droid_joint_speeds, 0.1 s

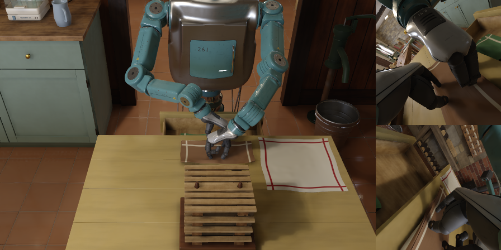R joints 64 16 -57 83 64 -65 -45, 567 4 816, 28 0 -96, 1 100 0, 16, tips 15 25 124, 15 68 126, 6 44 74. L joints 82 -1 -62 32 90 -67 -71, 634 -4 815, 8 -1 -100, 0 100 -1, 16, tips 15 -25 124, 15 -68 125, 6 -43 74. Torso joints 229. Base. Camera 1661 -116 1779, -78 0 -62, 0 100 0

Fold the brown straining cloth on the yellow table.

[0.00, 0.00, 0.00, 0.00, 0.00, 0.00, 0.00, 0.83, 0.000, 0.000, 0.000, 0.000, 0.000, 0.000, 0.000, 0.000, 0.000, 0.00, 0.00, 0.00, 0.00, 0.00, 0.00, 0.00, 0.83, 0.000, 0.000, 0.000, 0.000, 0.000, 0.000, 0.000, 0.000, 0.000, 0.000, 0.000, 0.000, 0.00]
